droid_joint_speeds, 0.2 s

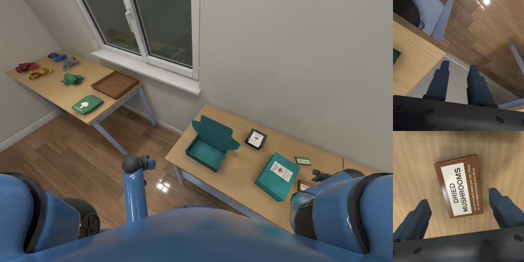R joints 69 28 60 0 -88 48, 267 -700 66, -1 1 -100, 89 -45 -1, 94. L joints 12 -19 132 4 -93 -12, 374 264 164, 35 1 -94, 0 100 1, 31. Torso joints 825. Base. Head 0 55. Camera 102 0 890, 57 0 -82, 0 -100 0

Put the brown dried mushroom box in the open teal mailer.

[0.00, 0.00, -0.04, 0.00, 0.04, 0.00, 0.00, 0.00, 0.00, 0.00, 0.00, 0.00, 0.00, 0.67, 0.000, 0.000, 0.000, 0.00, 0.00, 0.00]
